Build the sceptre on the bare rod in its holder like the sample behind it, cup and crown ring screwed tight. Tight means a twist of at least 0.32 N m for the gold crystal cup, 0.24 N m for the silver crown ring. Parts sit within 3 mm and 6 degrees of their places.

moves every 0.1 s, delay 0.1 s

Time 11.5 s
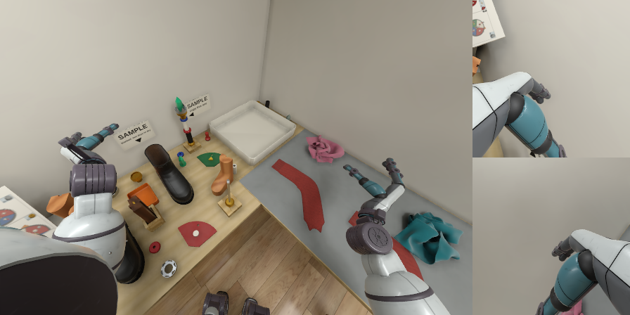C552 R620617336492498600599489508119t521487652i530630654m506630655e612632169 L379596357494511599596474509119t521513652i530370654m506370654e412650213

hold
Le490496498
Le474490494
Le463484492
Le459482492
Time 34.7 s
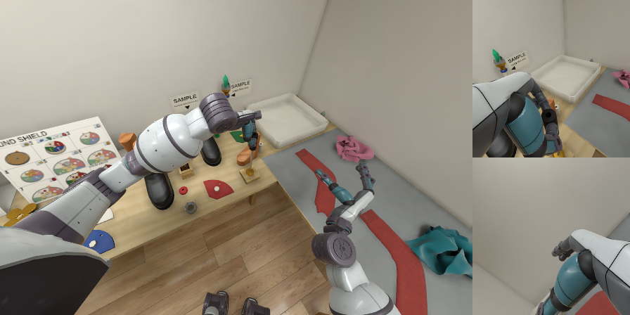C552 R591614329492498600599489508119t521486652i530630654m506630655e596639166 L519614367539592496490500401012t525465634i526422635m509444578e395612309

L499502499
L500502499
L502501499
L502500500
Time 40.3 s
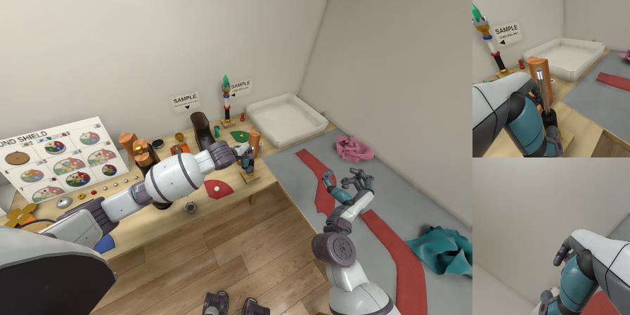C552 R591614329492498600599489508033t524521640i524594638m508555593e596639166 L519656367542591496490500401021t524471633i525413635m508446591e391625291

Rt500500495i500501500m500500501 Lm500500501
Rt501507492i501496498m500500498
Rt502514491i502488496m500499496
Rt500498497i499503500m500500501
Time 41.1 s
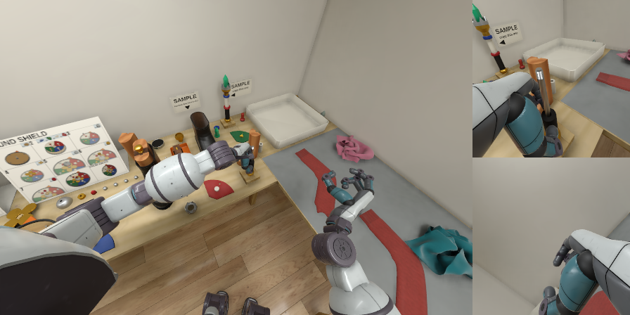C552 R591614329492498600599489508030t524524635i524593637m508554593e596639166 L519656367542591496490500401021t524470633i525413635m508446593e391625291

L482490502
L470480506500498500500
L461472510500496500500
L458465516500494500500e470474502
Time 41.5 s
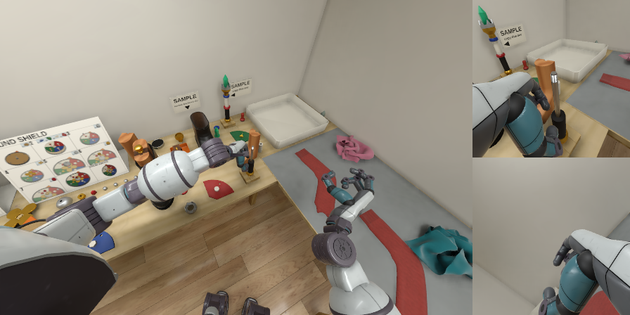C552 R591614329492498600599489508031t524523635i524593637m508554593e596639166 L513652368542591496491500400021t524470633i525413635m508446593e386622290

L461462519499493500500
L464460522499492500500
L466459523500492500500
L465459523500491500500
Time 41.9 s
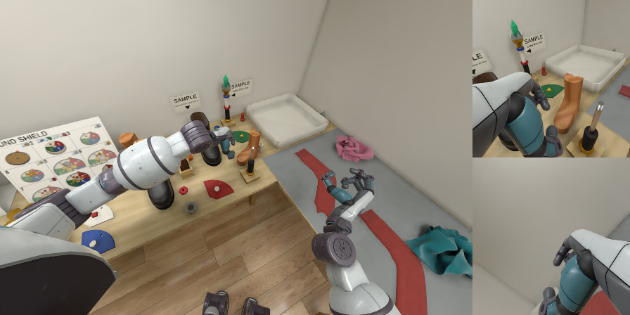C552 R591615329492498600599489508031t524523635i524593637m508554593e596639166 L497637376543590500500500400021t524470633i525413635m508446593e376612291

L465458523500491500500
L465459523500491500500e487477509
L466459523500491501500e488476510
L466459523500491501500e489477510
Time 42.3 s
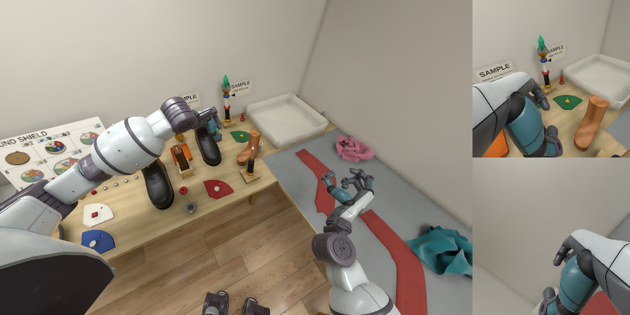C552 R591615329492498600599489508031t524523635i524593637m508554593e596639166 L482619385543590506513500401021t524470633i525413635m508446593e369603294

L466459523500491500500e491478509
L467462522499492500500
L469464521500493501500
L476472516500495501500
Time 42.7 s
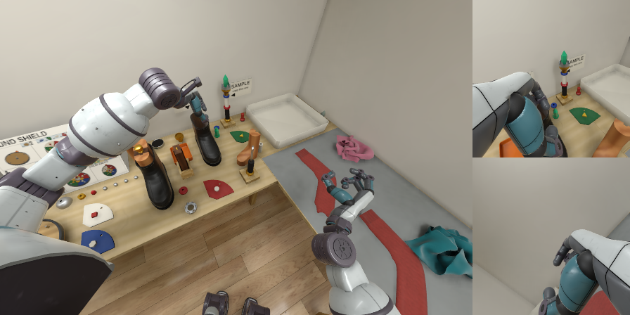C552 R591614329492497600599489508031t524523635i524593637m508554593e596639166 L468603395542590510525500403021t524470633i525413635m508446593e365594298

L484481511500497500500
L491490506500498500500
L497496502
L500499500
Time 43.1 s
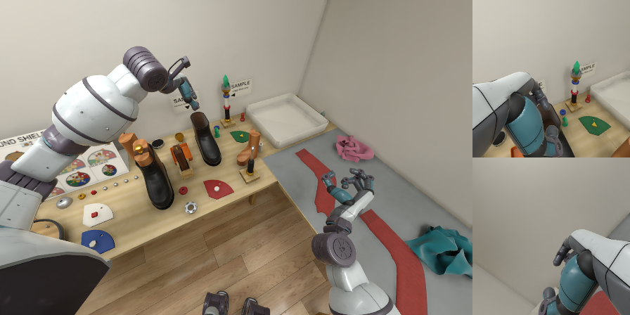C552 R591615329492498600599489508031t524523635i524593637m508554593e596639166 L461594400541591512530499405021t524470633i525413635m508446593e364590299

hold
hold
R499499501
R495496503502498500500
R488492505504496500500
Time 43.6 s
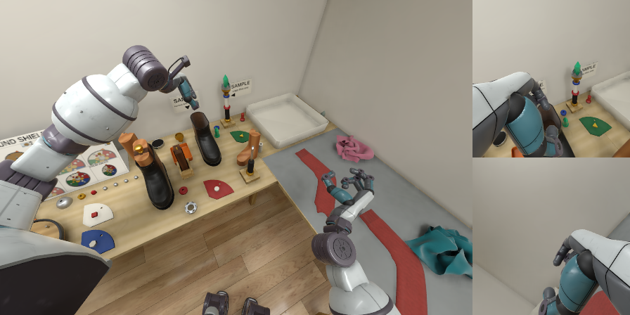C552 R591614329492498600599489508031t524523635i524593637m508554593e596639166 L460594400540591513531500405021t524470633i525413635m508446593e364590299

R480488508506493500500
R472483511508490500500
R464478514509487500500
R456475514510484499500
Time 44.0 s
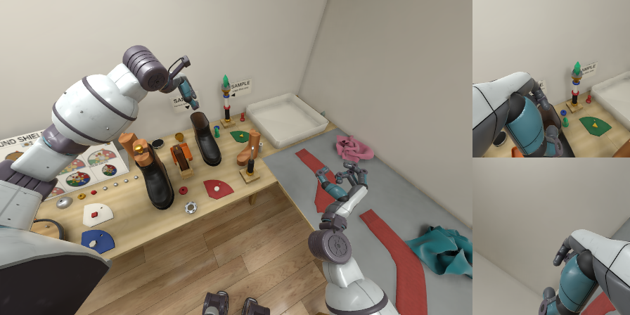C552 R583609332483490598598488516031t524523635i524593637m508554593e596640170 L461594400540591513531500405021t524470633i525413635m508446593e364590300

R448472514512481499500e500508521
R440470512513478499500e498509523
R432469509512475499500e500508527
R426469505511473498500e503506530
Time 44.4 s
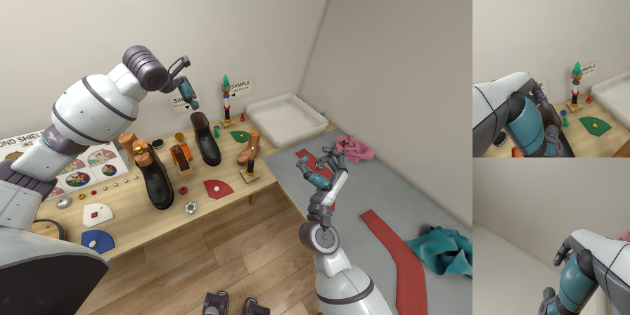C552 R561597337460475588591483537031t524523635i524594637m508554593e595644178 L460594400540591513531500405021t524470633i525413635m508446593e364590299

R420473501510470496500e504506533
R415477496509468495500e504506536
R412482490506467493500e506505539
R411488485503466491500e507503542
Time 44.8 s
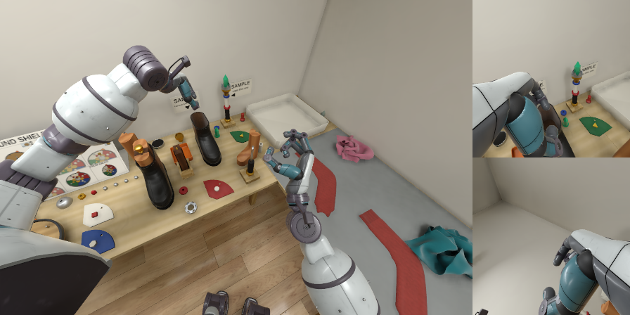C552 R527585337429466562570473566031t524523635i524594637m508554593e595647192 L460594400540591513531500405021t524470633i525413635m508446593e364590300

R412496481501466488500e509501544
R416505478498468485500e509499547
R421514476495470482500e510496548
R428522475492472480500e510494549
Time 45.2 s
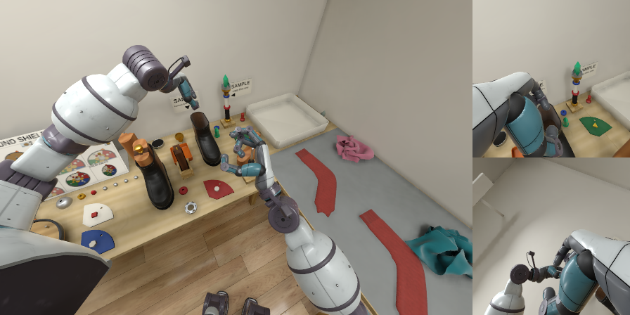C552 R490583328405478523530464588031t524523635i524594637m508554593e594649208 L460594400540591513531500405021t524470633i525413635m508446593e364590300

R435530476490476478500e509493550
R445538480489481475500e507492549
R455542485488486473500e505491548
R466544490488492472500e505489548
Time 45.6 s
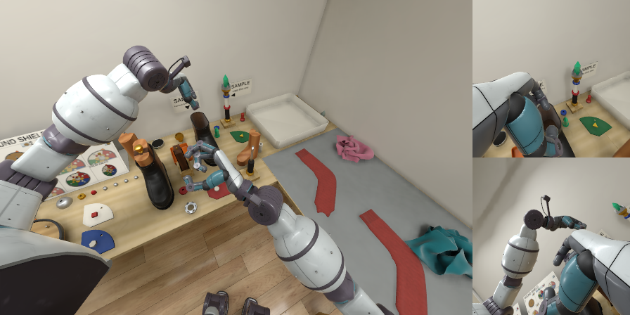C552 R462596317401506491489473596031t524523635i524594637m508554593e596647227 L461594400540591513531500405021t524470633i525413635m508446593e364590300

R476546495488497472500e505487546
R486545501490501473500e504486544
R495540506492505474500e503485543
R502537511493509475500e502485541
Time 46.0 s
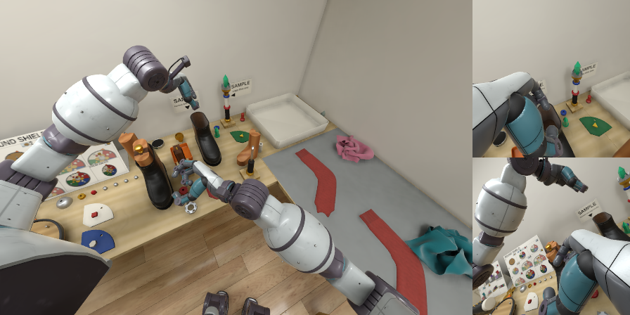C552 R451616314410539481477496597031t524523635i524594637m508554593e597643244 L461594400540591513531500405021t524470633i525413635m508446593e364590300

R507531515495512477500e501484539
R511526518497514480500e500483536
R515521519499515483500e500484532
R517515519500515485500e500486529
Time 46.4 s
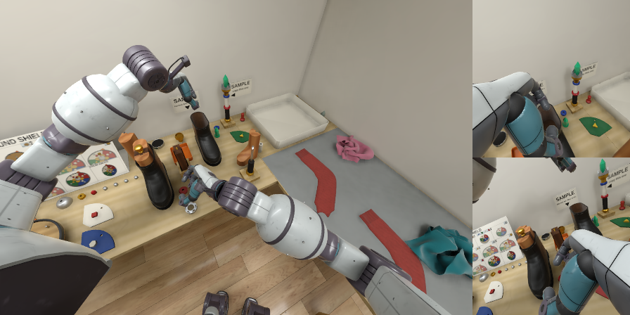C552 R454630320424564490494509599031t524523635i524594637m508554593e598637259 L461594400540591513531500405021t524470633i525413635m508446593e364590300

R517510518502515487500e499486526
R516506517503514489500e499487523
R515504515503513491500e499488520
R514502513503511493500e499490517
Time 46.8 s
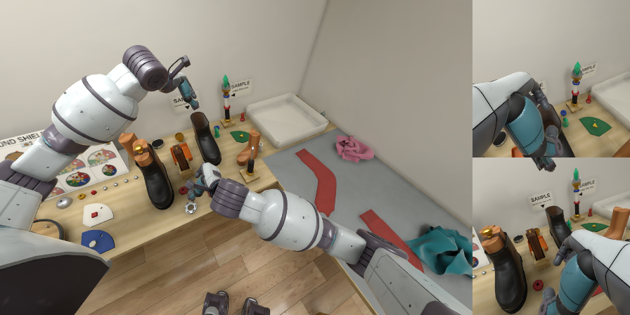C552 R462636328435576506517506598031t524523635i524594637m508554593e598631269 L460594400540591513531500405021t524470633i525413635m508446593e364590299

R511500511503509495500e499492513
R509500507502507497500e499494509
R506499505501504498500e499496506
Re499498504
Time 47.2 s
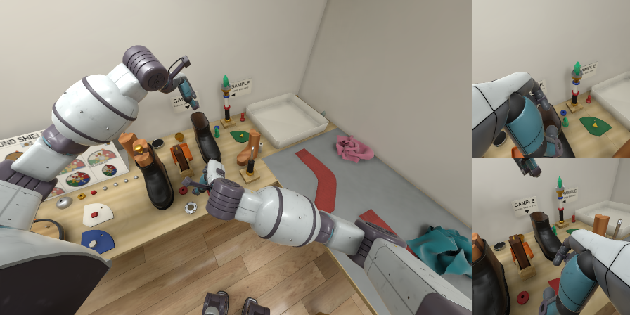C552 R467636334442580518530501595031t524523635i524594637m508554593e599628274 L460594400540591513531500405021t524470633i525413635m508446593e364590299

R500500501500501499500
hold
hold
hold
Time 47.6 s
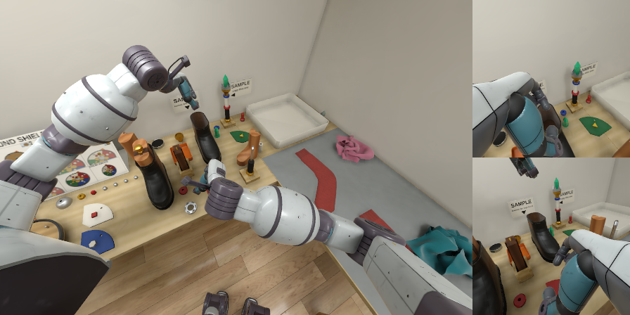C552 R468636334444581519532500595031t524523635i524594637m508554593e598627275 L460594399540591513531500405021t524470633i525413635m508446593e364590299

R494507501
R486516504
R477527507e482508500
R471534510e477509500
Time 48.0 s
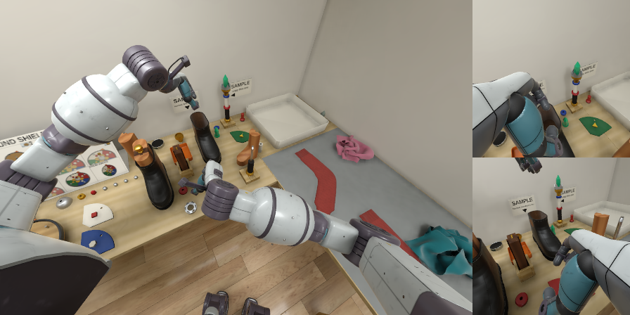C552 R464640335444581519532500595031t524523635i524594637m508554593e595629275 L460594400540591513531500405021t524470633i525413635m508446593e364590299

R467538511e473511500
R466541511e471512499
R466540511e470512499
R466540511e469510498
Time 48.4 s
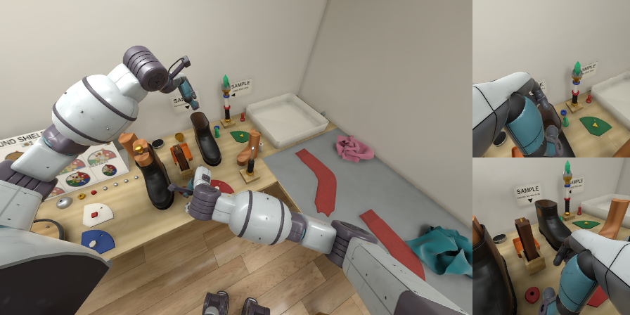C552 R451656340444581518532500595031t524523635i524594637m508554593e585633276 L461594400540591513531500405021t524470633i525413635m508446593e364590299

R467540510501499501500e470509498
R470539510e472508497
R478535507e477508496
R487529505e484506496
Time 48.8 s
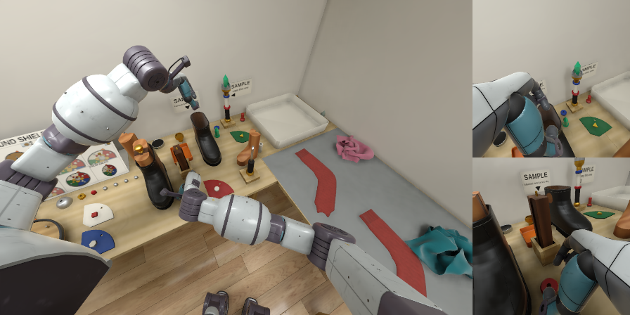C552 R438672344443580518531500595031t524523635i524594637m508554593e572636275 L461594400540591513531500405021t524470633i525413635m508446593e364590300

R494521502
R498515501
hold
hold
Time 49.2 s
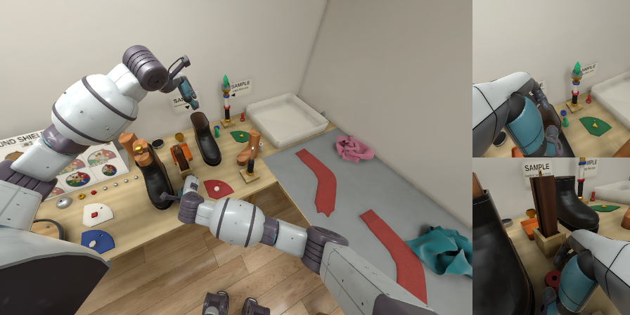C552 R435680345443580519531500595031t524523635i524594637m508554593e568638273 L460594400540591513531500405021t524470633i525413635m508446593e364590299

R501500500
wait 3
Rt500503498i500497498
Rt500505498i500495498
hold
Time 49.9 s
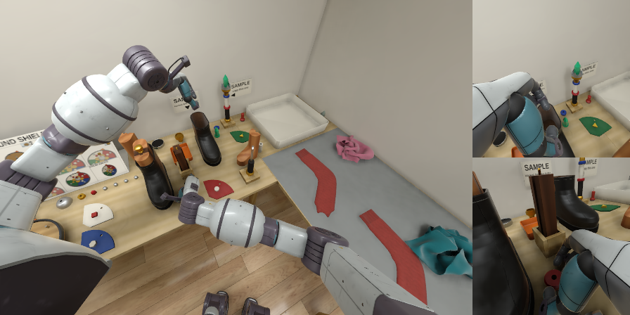C552 R435680345443580519531500595028t524525634i524592636m508554593e568639273 L460594400540591513531500405021t524470633i525413635m508446593e364590299

Ri501496500
Rt501504500i501495500
Ri501495500
Rt500503500i500495500
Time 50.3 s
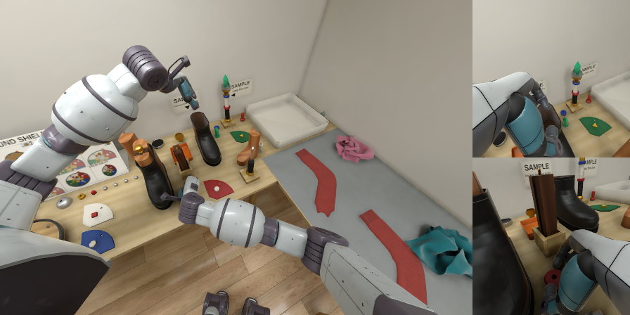C552 R435680345443580519531500595020t524530633i526586635m508554593e568639273 L460594400540591513531500405021t524470633i525413635m508446593e364590299

Rt500499500i500499500
Rt500501499i500497499m500500498
Rt500504498i501495498m500499496
Rt500505498i501495498
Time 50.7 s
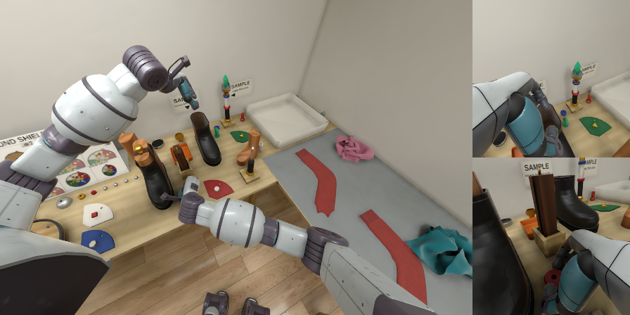C552 R435680345443580519531500595020t524529634i525584635m508554592e568639273 L460594400540591513531500405021t524470633i525413635m508446593e364590299

Rt500507498i501493498m500500496
R500495500m500500496
R500486500m500500496
R506473500m500500496e507493508
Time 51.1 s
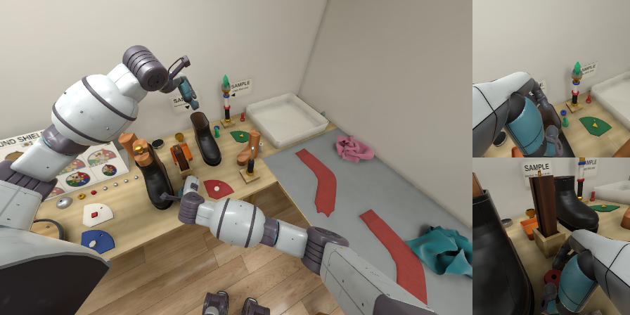C552 R435679345443580519531500595019t524530634i525585636m508554586e568639273 L460594400540591513531500405021t524470633i525413635m508446593e364590299

R516461500e518489511
R529457501m500500496e529487510
R539460501499499500500e538487506
R546465502m500501497e544486503
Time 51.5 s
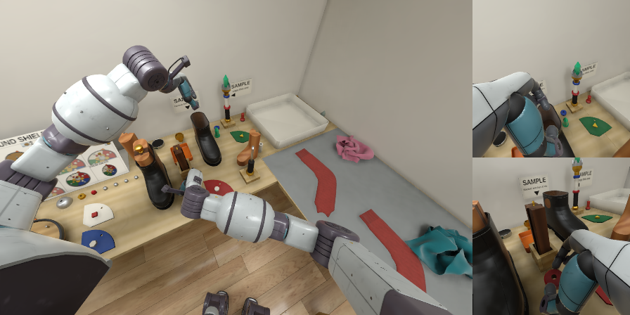C552 R443664345443580519531500595019t524530634i525585636m509554582e575635276 L461594400540591513531500405021t524470633i525413635m508446593e364590299

R548466502500499500500e546483502
R549466502500499499500e547481500
R549466502500498499500i501492497m500501499e547479499
R548466501e547477497
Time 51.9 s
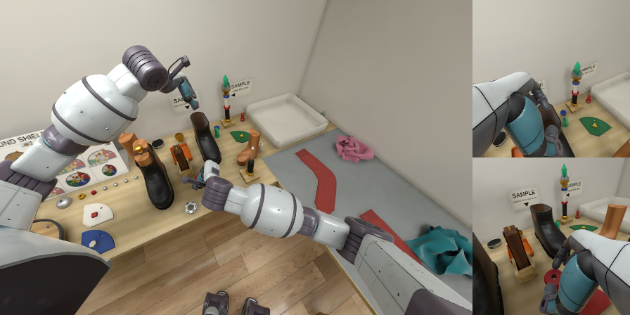C552 R463650345443580518530499595020t524530634i525585636m509555580e593629277 L460594400541591513531500405021t524470633i525413635m508446593e364590299

R548467501e547476495
R549466502500499500500e546474494
R549467502499498500500e547472492
R549467502e546470491
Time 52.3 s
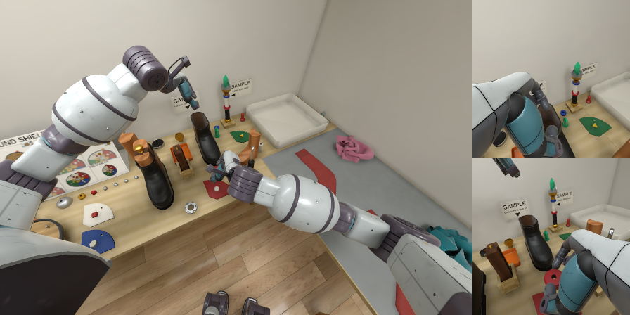C552 R483637346443580517528499596020t524530634i525585636m508556579e612619275 L460594400540591513531500405021t524470633i525413635m508446593e364590299

R549467504500498500500e545467489
R549469506e545465486
R550471509e543464485
R550473515500499500500e539464484
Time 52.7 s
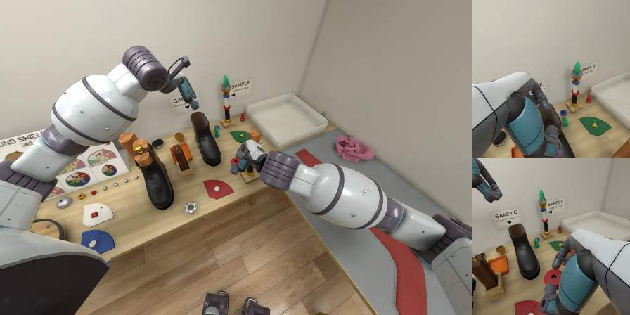C552 R503624348443580516526499596020t524530634i525585636m508556579e630607270 L461594400541591513530500405021t524470633i525413635m508446593e364590299

R549480521e535466483
R543487529e526471488
R534497534499499501500
R522506531
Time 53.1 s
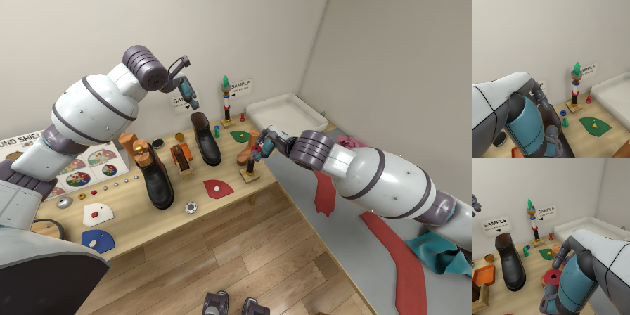C552 R521617357443580515525499597020t524530634i525585636m508556579e644593264 L460594400540591513531500405021t524470633i525413635m508446593e364590300

R512507525500500500500
R505505514
R501502506
hold
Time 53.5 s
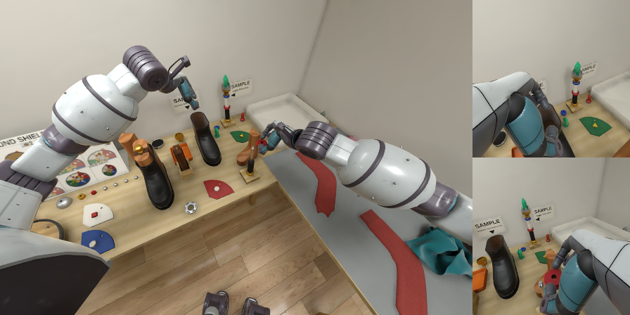C552 R526619366442580514524500597020t524530634i525585636m508556579e645591264 L461594400540591513531500405021t524470633i525413635m508446593e364590299

hold
hold
R494501501
R487501501501500500500
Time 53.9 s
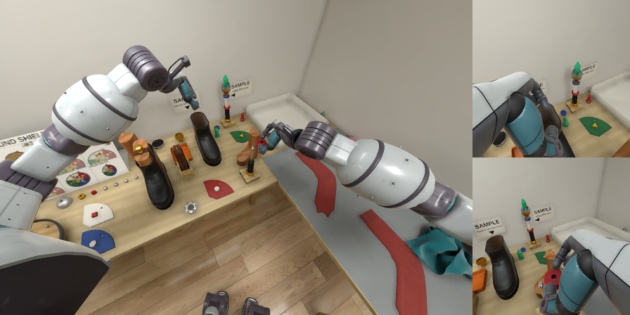C552 R526619366442580515525500597020t524530634i525585636m508556579e645591265 L460594400540591513531500405021t524470633i525413635m508446593e364590300

R481501502
R479502502e487507514
R485506502
R492509501501500499500
